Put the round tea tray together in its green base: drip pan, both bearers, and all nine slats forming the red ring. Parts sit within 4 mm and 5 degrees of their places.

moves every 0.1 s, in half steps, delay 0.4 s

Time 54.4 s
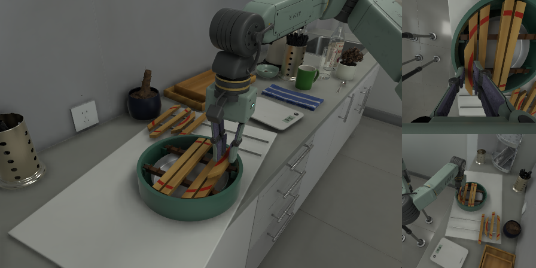C534 R517591369500600501411500546017e587522427

hold
hold
hold
R497510499
R497520499502500499500
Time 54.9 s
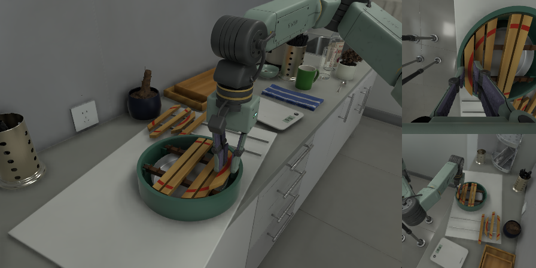C534 R517593365500600500411500545017e582527428

R499524498
R500520500500500500510
R500512500501500502505
hold
R502500499500500500500
hold
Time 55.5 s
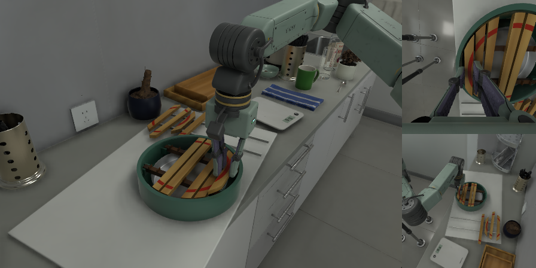C534 R517596365500600500411500545017e581528428

hold
hold
R497490505
R496482512
R494478532
R489480556
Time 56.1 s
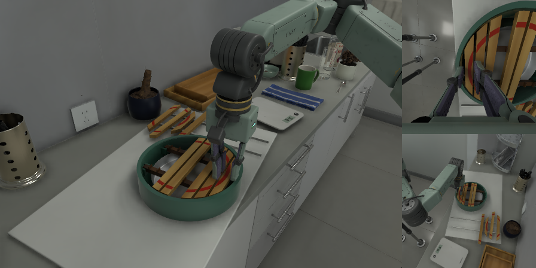C534 R517597365500600501411500545022e581529428

R484490579
R480500593500502500500
R479506600
R477506601
R477506602
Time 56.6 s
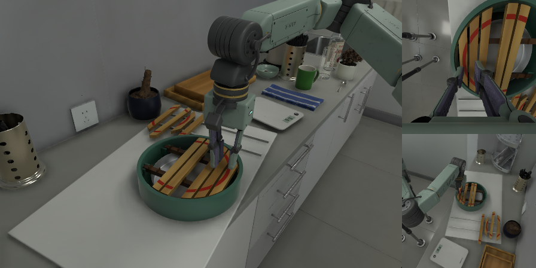C534 R515593372500600500411500545022e585528429

R479506602502502499500
R479508600
R479510600501502502500
R477514602
R478518598502502499500
